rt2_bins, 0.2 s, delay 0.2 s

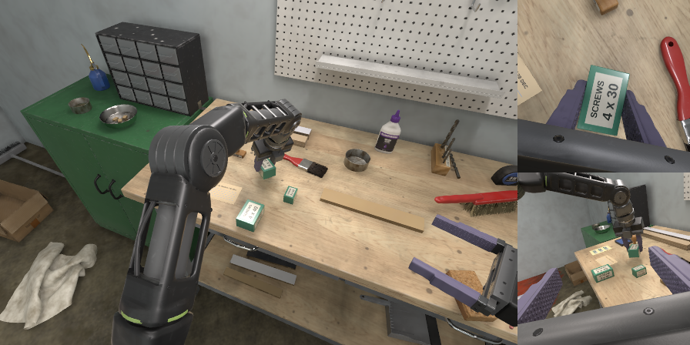R 424 -145 240, 32 95 -7, 95 -32 0, 110. L 682 280 63, 25 29 -92, 76 -65 0, 44. Camera 48 31 684, 66 28 -69, 39 -92 0

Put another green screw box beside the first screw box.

0 128 128 128 128 128 128 0 125 125 129 128 128 123 164
